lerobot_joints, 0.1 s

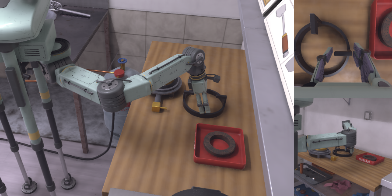R joints 55 98 -84 87 84 -84 -130, 852 -123 59, 30 -9 -95, -28 -96 0, 60. Torso joints 598. Base. Camera 495 -1111 912, 8 77 -63, 100 -9 2
{"j1.pos": 54.6, "j2.pos": 98.0, "j3.pos": -84.2, "j4.pos": 87.4, "j5.pos": 83.9, "j6.pos": -84.2, "j7.pos": -130.2, "grip.pos": 50, "t1.pos": 597.7, "forward.pos": 0.0, "left.pos": 0.0, "turn_left.pos": 0.0}

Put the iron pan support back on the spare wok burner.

{"j1.pos": 54.6, "j2.pos": 98.0, "j3.pos": -84.2, "j4.pos": 87.4, "j5.pos": 83.9, "j6.pos": -84.2, "j7.pos": -130.2, "grip.pos": 17, "t1.pos": 597.7, "forward.pos": 0.0, "left.pos": 0.0, "turn_left.pos": 0.0}
